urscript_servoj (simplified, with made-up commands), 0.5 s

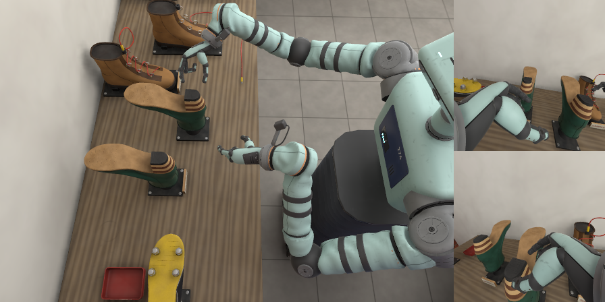R joints 56 39 4 78 98 -92 60, 649 -235 264, 0 78 -62, 100 -1 -2, 34, tips 12 7 104, 12 72 105, 5 37 57. L joints 59 19 -30 120 52 -116 141, 532 -20 274, 35 -70 -62, -90 -44 0, 38, tips 12 -4 105, 13 -74 105, 5 -37 63. Torso joints 212. Camera 542 336 1052, 0 -39 -92, -100 -1 0
right: servoj([0.9705, 0.6826, 0.0631, 1.3615, 1.7144, -1.5975, 1.0522])
right: rq_move(146)
right: set_thumb([0.012, 0.007, 0.104])
right: set_index([0.012, 0.072, 0.105])
right: set_middle([0.005, 0.037, 0.057])
left: servoj([1.0315, 0.3275, -0.5218, 2.0918, 0.9133, -2.0239, 2.4692])
left: rq_move(133)
left: set_thumb([0.012, -0.004, 0.105])
left: set_index([0.013, -0.074, 0.105])
left: set_middle([0.005, -0.037, 0.063])
set_torso([0.212])

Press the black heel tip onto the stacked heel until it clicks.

right: servoj([0.8437, 0.8091, 0.1162, 1.5809, 1.8499, -1.6565, 1.1878])
right: rq_move(118)
right: set_thumb([0.012, 0.001, 0.104])
right: set_index([0.012, 0.078, 0.105])
right: set_middle([0.005, 0.037, 0.062])
left: servoj([1.0309, 0.3287, -0.5218, 2.0898, 0.9125, -2.0204, 2.4673])
left: set_thumb([0.013, -0.004, 0.105])
